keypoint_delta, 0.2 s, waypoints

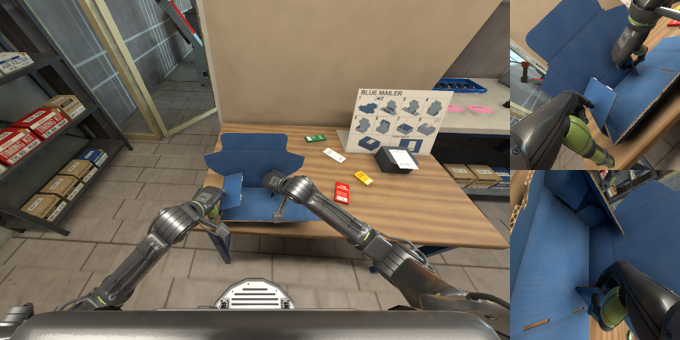R 81 584 388, 25 89 37, -81 -1 58, 0, tips 17 37 105, 19 51 108, 6 45 62, -11 43 56, -22 42 51. L -123 533 283, 5 98 21, -28 21 -94, 68, tips 15 12 123, 14 -98 126, 6 -44 75, -10 -40 66, -21 -39 60. Base. Head 0 50. Camera 623, 0 77 64, 100 0 0

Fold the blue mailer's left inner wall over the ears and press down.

R499509498501501498501501498t503520489i505482485m500500501r500500500l501499500 L510506496503500504483502500t500500501i503505501m500500500r500500501l501500500 B500500500
